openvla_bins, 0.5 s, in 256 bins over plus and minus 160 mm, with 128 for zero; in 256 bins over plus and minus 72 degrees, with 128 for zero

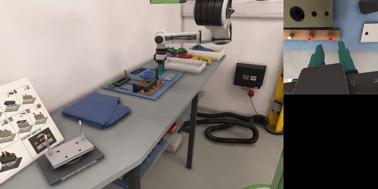R 126 -146 1349, 3 90 42, 33 -41 85, 31. Base. Camera 1397, -3 -91 -42

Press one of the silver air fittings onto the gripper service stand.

130 170 147 128 128 128 84 128 128 128
